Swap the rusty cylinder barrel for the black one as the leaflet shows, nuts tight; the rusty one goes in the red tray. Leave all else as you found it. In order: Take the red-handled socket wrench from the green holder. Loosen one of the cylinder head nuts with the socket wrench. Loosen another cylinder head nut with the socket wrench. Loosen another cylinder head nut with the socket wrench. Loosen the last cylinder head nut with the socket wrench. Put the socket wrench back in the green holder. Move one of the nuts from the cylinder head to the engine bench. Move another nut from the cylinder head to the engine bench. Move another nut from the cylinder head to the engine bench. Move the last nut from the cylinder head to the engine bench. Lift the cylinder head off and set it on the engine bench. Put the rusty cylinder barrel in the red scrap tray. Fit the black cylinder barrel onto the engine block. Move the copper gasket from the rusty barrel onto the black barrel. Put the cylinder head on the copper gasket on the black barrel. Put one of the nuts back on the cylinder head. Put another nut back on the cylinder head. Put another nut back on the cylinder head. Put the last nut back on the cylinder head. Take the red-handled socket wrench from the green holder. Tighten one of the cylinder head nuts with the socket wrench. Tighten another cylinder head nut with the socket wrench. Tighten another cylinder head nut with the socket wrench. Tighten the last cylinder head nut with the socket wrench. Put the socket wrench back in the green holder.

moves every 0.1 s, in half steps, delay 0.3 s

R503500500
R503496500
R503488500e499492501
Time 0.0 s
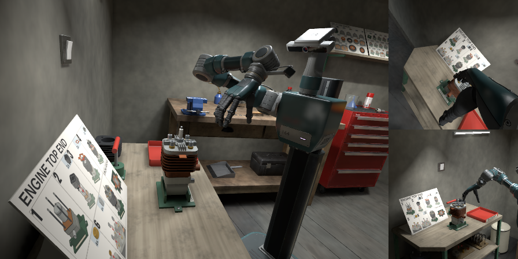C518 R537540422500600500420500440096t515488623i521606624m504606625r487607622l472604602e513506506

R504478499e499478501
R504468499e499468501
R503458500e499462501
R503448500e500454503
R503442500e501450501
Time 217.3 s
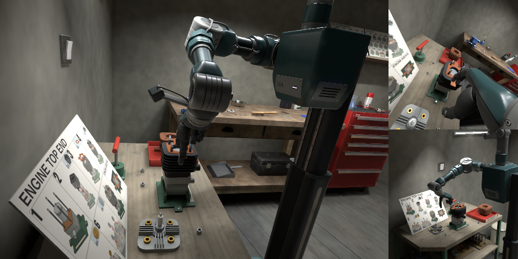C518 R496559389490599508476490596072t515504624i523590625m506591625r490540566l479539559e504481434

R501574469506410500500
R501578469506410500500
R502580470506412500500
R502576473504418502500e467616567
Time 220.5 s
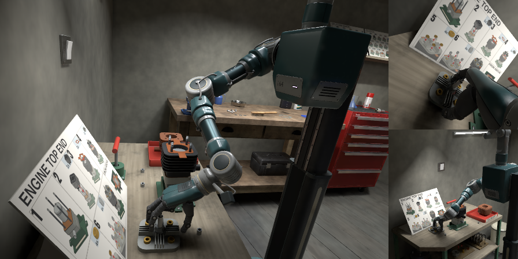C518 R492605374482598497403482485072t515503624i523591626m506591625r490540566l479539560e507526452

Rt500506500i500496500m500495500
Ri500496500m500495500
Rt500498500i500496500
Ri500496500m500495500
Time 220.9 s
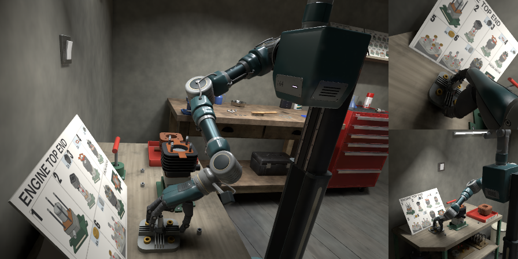C518 R492605374482598497403481485065t515508625i523587626m506589625r490540566l479539560e507526452

Ri500495500
Rm500495500
Rt500499500i500495500m500495500
Rm500495500
Ri500501500m500495500
Ri500501500m500495500
hold
Rm500495500
hold
Rm500495500
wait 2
Rm500495500
Rm499500500
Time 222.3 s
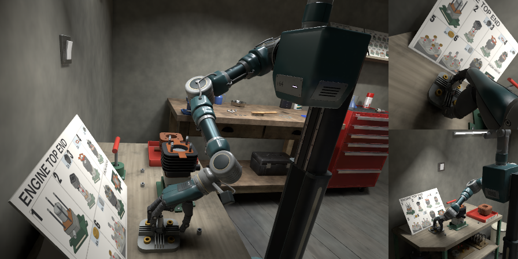C518 R492605374481598497403481486063t515505625i524583626m507584625r490540566l479539560e507526452

Rt500513500i500494500m500494499r500500499l500500499
Rt501527497i499487499m500487497r500500497l500500497
Rt502536493i499481497m500482495l501500497
Rr500500497
Rt502536492i498479496m499479494r500500497l501501498
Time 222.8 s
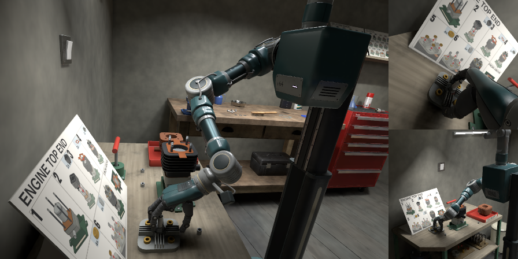C518 R492605374482598497403481486060t515507625i524583626m506582625r490540566l479539559e507526452

Rl500500498
Rr500500497l500500498
R503502500t503536492i498480497l500500498
Rr500501497l500501498
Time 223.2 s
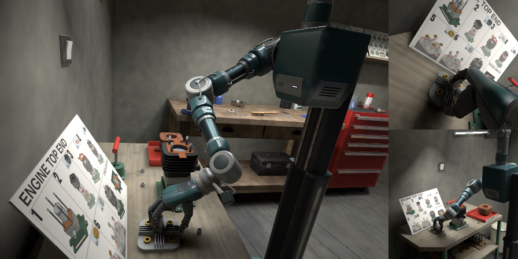C518 R492605374482598497403482486055t515510625i525581625m506580625r490540562l479540556e507526452

R503500500
R503490500r500501498l500501498
R503480500e496498507
R501470499e496498510
R501466499m501482495r499501499l500501499e494496508
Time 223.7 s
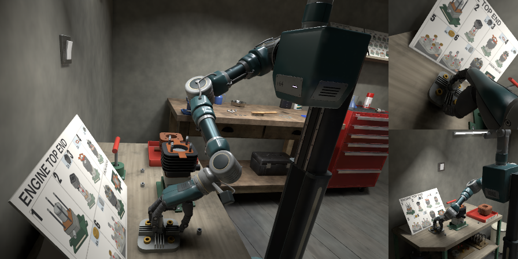C518 R492605375483598498403483485055t515510625i525580625m505579625r490541558l478541552e507526453

R503472500499500501500
hold
R501494499
hold
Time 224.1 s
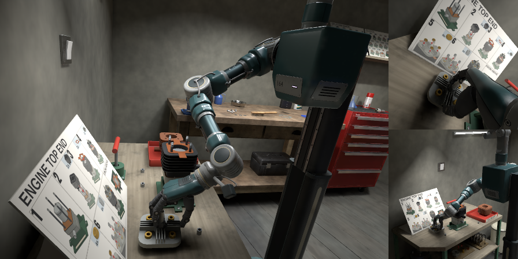C518 R492600375483598497403482486055t515510625i525580625m506579625r490542556l478542551e506525454

R503494500
R503484503500506503500
R501466504500512503500e503506503
R501440507499524501500e504510504
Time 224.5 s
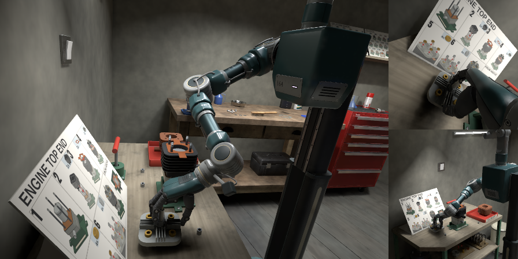C518 R492599374483598497403482486055t515510625i525580625m506579625r490542556l478542551e506525454

R500418511500534500500e501500499
R500404514500538500500
R500400514501540501500e491466479
R501400516501540501500e488458473
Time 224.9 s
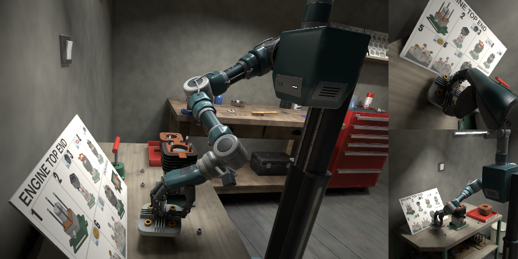C518 R492589376482598500402482501055t515510625i525580625m506579625r490542556l478542551e506526455

R501398516499542501500e481434468
R500400520499546501500e468378458
R497402525501554501500e471334447
R494410534501568501500e488332447
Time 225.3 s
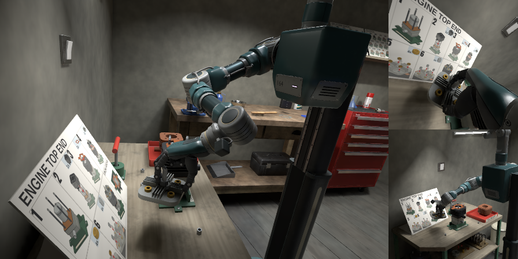C518 R492569380483598504406483529055t515510625i525580625m506579625r490542556l478542551e503517450

R495422541501578501500
R495444547500582500500
R495462549500584500500e512424480
R495480552500584500500e509442489
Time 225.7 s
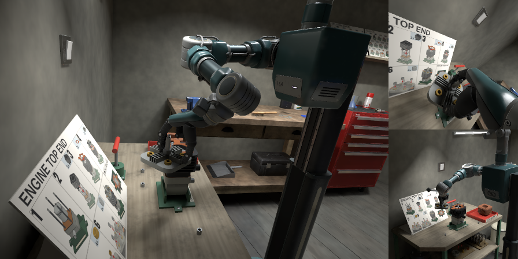C518 R491553385485598510423482562055t515510625i525580625m506579625r490542556l478542551e500493443

R495488552501584501500e503466500
R493496554500584500500e493490515
R493496554500584500500e487498524
R493496554500582500500e481506538
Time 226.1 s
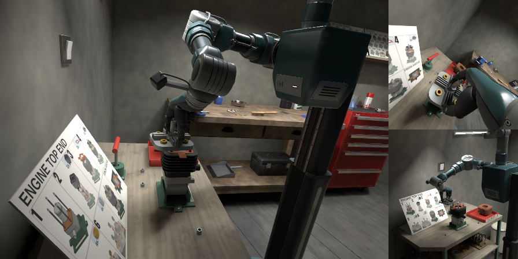C518 R490547396495599516477483596055t515510625i525580625m506579625r490542556l478542551e501475440

R495494552501582501500e478510549
R498496549500582500500t504537492i496481497r500501499e473522562
R498498547500582500500e475518563
R496498542500582500500e479510570
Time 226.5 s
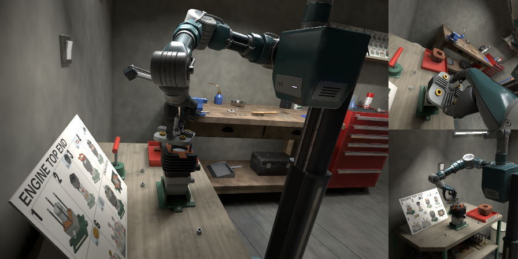C518 R489547407505599516535483592055t515510625i525580625m506579625r490542556l478542551e497476448

R498496538500580500500e482504573
R501496535500578500500
R501500533500574500500
R500508523500552500500t501537491
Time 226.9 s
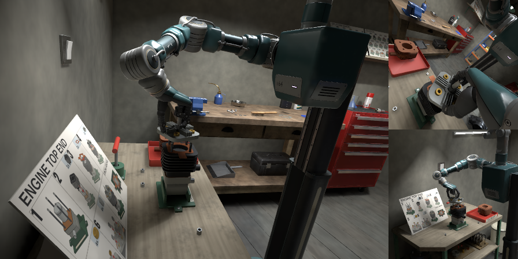C518 R488547416513599510580483557055t517509625i524580625m506579625r490543556l478542551e493478463

R503518511501526499500
R503514500501508499500
hold
R503496497500500500500
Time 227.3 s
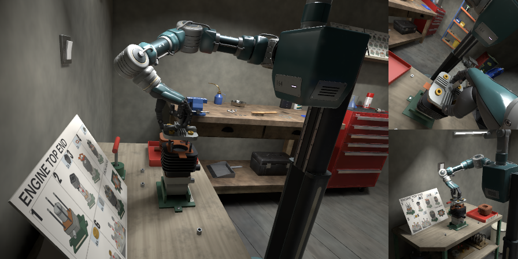C518 R487549421516599505596483523055t517509625i524580626m506579625r490543556l478542551e491479476

hold
Rt500537492
R504498499499498499500
R507502496499494499500
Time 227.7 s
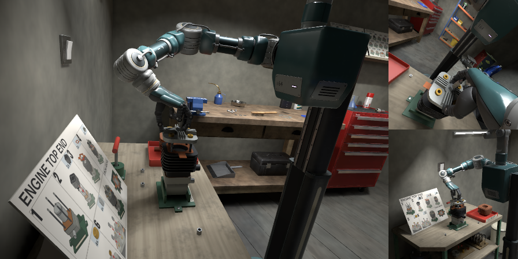C518 R487550421516599505596483522055t517509624i524580626m506579625r490543556l478542551e491480476

R510502496500494497500
R510502496500494497500
hold
R504498499500498500500
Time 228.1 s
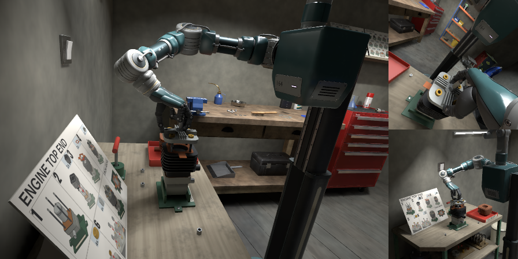C518 R488551421517599504595483524055t515509624i524580626m506579625r490543556l478542551e491480476

hold
hold
hold
hold
R503496497
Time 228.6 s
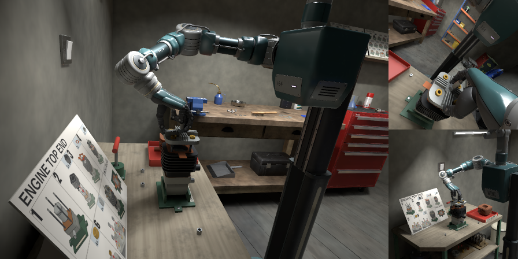C518 R489551420517598505595482526055t515509624i524580626m506579625r490543556l478542551e491481475

hold
hold
R503496497
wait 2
R503496500500502500500
R503496500501504501500
hold
R503496500501502499500
hold
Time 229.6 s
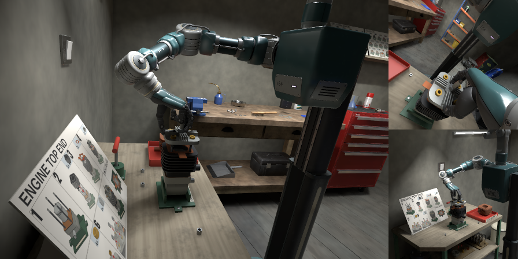C518 R489551420517598505595483525055t515509624i524580626m506579625r490543556l478542551e491481476

hold
hold
R503498500
R503500500
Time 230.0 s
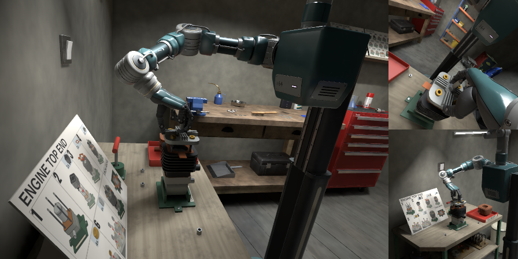C518 R489551420517598505595482524055t515509624i524580626m506579625r490543556l478542551e491481476

R503502500
R501502499
R501504499
R503504497
R504504499
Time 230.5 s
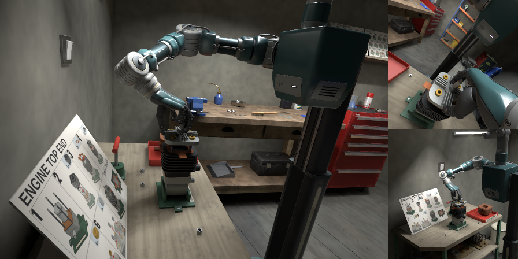C518 R489552421517598505595482524055t515509624i524580626m506579625r490543556l478542551e491481476

hold
hold
hold
R503504497
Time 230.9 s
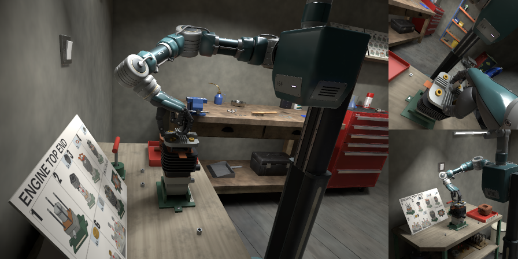C518 R488554421517598505595482524055t515509624i524580626m506579625r490543556l478542551e491482475

R503510497
R503512500
R503508500
R503508500
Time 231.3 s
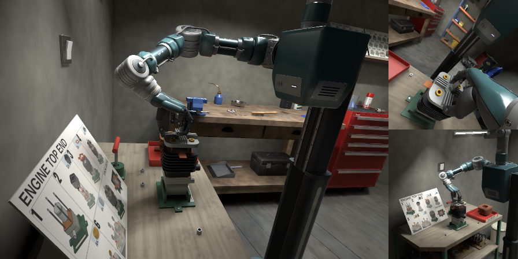C518 R488555421517598505595482524055t515509624i524580626m506579625r490543556l478542551e491483475

R503510497
R503512497
R503512497
Rt500537492m501482495
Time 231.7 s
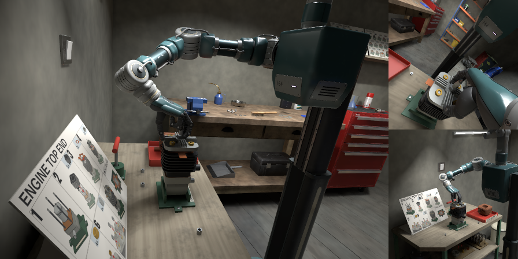C518 R488557421517598505595482524055t515509624i524580626m506579625r490543556l478542551e491484475

hold
hold
hold
R503502500t501525496i498487498m500488497
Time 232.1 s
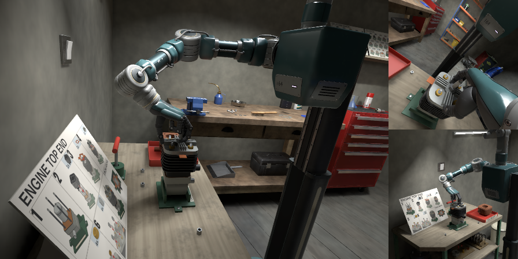C518 R488560420517598505595482524055t515509624i524580626m506579625r490543556l478542551e491486474

Rt500506500i500497500m500497500
Rt500499500i500501500m500501500
Rt500499500i500502500m500501500
Rt500499500i500503500m500502500
Rt500498500i500504500m500502500
R504500499t501495500i500508500m501506500r500499502l500499501
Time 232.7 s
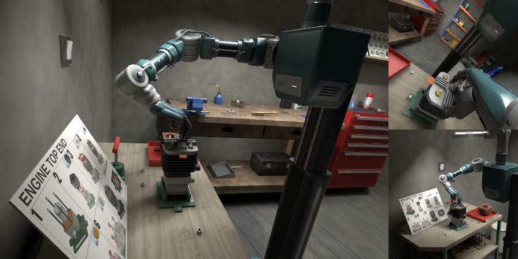C518 R488560421517598505595482524058t514507624i524580625m506581626r490543556l478542551e491486474

Rt501497500i500510500m501508500r500498506l501497503
Rt501500500i500511500r500498506l500499504
Rt500502500i500511500m501507500r500498504l500499503
Rt500502500i500511499r500500504l501499505
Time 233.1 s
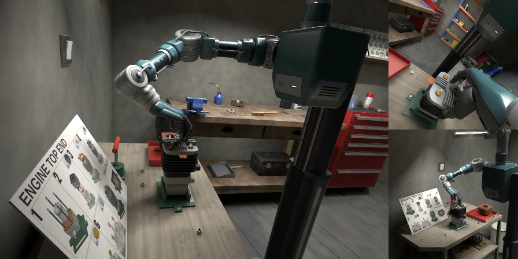C518 R488560421518598505595482524062t514505624i524582625m506583625r490542556l478542551e491486474

Rt500502500i500504499r500500504
Ri500496500m500507500l501500504
Ri500494500r500500502l500500502
Rm500508500
